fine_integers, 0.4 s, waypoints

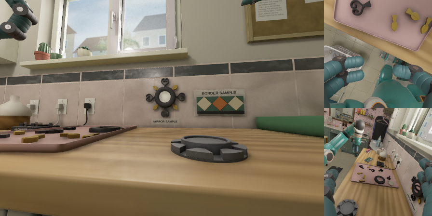R 426 -204 1232, 5 100 -7, 94 -2 33, 126, tips 0 -75 146, 12 74 147, -12 74 147. L 295 309 1028, -1 2 -100, 37 -93 -2, 40, tips 0 29 130, 12 -28 130, -12 -28 130. Base. Head 6 -5. Camera 172 9 904, 99 11 9, 11 -99 0
42599,-20432,123180,-11173,-14936,-14414,12610,0,-7489,14559,1151,7362,14674,-1152,7362,14675,29483,30853,102767,-30631,-5890,27,4010,0,2936,12955,1151,-2784,13024,-1152,-2784,13024,0,0,0,1113,-913

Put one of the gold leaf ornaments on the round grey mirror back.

42654,-20373,123180,-11180,-14934,-14404,12610,0,-7487,14559,1151,7360,14675,-1151,7360,14675,35689,32017,91568,-30467,-7791,-35,4037,0,2943,12953,1152,-2840,13040,-1152,-2840,13040,-2,-78,-6,1113,-913
